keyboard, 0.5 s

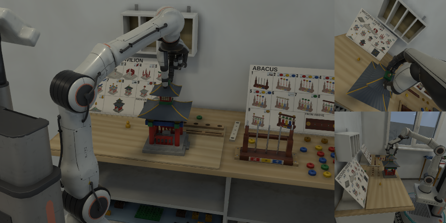R -1 456 1386, -2 100 4, 13 -4 99, 43, tips 21 35 177, 34 99 179, 9 99 178, -15 59 84, -31 58 75. Base. Camera 751, 0 39 92, 100 -1 0

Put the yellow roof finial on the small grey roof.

> a4 r19 w4 index -1 -1 0 ring 0 -2 8 little 0 -2 2
